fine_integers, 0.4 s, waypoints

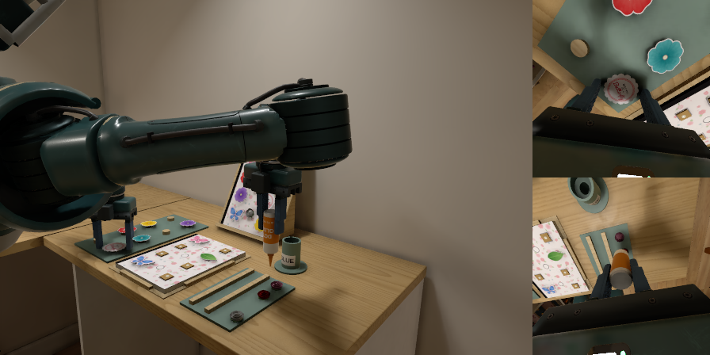R 434 -267 149, 1 0 -100, -1 -100 0, 30. L 338 164 19, -1 -1 -100, 58 -82 0, 68. Base. Camera -149 -717 419, 76 61 -23, 63 -78 2
43406,-26733,14855,-31394,100,-120,3036,33796,16404,1943,29879,9489,-116,6834,0,0,0

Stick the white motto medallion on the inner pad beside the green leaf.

43385,-26711,14868,-31384,106,-109,2541,33762,16422,1948,29874,9497,-115,5434,-19,-5,0
